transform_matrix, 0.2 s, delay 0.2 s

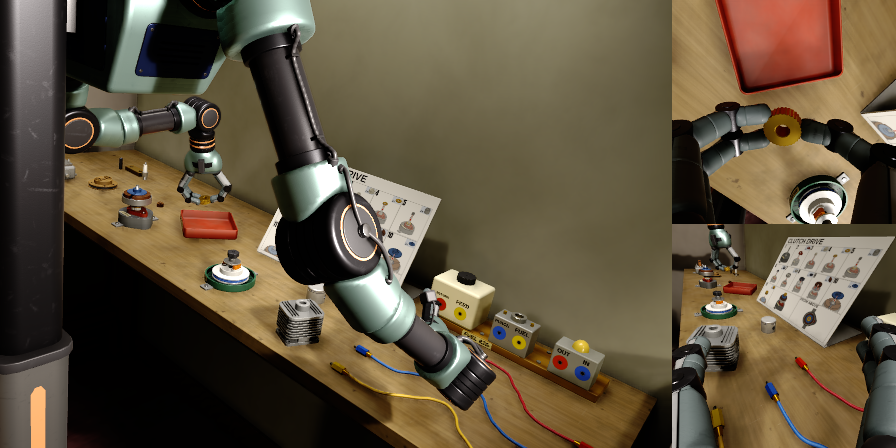R 406 -322 138, 49 87 -7, 87 -48 14, 126, tips 0 -75 146, 12 74 147, -12 74 147. L 481 317 108, 20 4 -98, 71 -69 11, 20, tips 0 20 129, 12 -18 131, -12 -18 131. Base. Camera -410 -789 599, 75 57 -33, 65 -75 17
right matrix: -0.091 0.867 0.490 0.406 0.131 -0.477 0.869 -0.322 0.987 0.143 -0.070 0.138; gripper: 0.126; thumb: 0.000 -0.075 0.146; index: 0.012 0.074 0.147; middle: -0.012 0.074 0.147
left matrix: 0.674 0.712 0.197 0.481 0.720 -0.693 0.045 0.317 0.168 0.111 -0.979 0.108; gripper: 0.020; thumb: 0.000 0.020 0.129; index: 0.012 -0.018 0.131; middle: -0.012 -0.018 0.131
base: 0.000 0.000 0.000

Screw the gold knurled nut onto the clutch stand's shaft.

right matrix: -0.090 0.867 0.490 0.406 0.130 -0.478 0.869 -0.322 0.987 0.142 -0.070 0.138
left matrix: 0.520 0.839 0.157 0.445 0.841 -0.535 0.076 0.405 0.148 0.093 -0.985 0.115; gripper: 0.006; thumb: 0.000 0.009 0.124; index: 0.012 -0.007 0.125; middle: -0.012 -0.006 0.125
